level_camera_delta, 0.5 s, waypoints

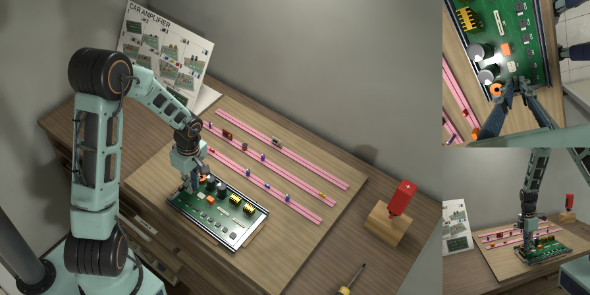R -94 1111 776, 0 100 0, -64 0 -77, 16. Base. Camera 1170, 0 77 64, 100 0 0

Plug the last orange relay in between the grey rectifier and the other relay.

R500461531500500500500
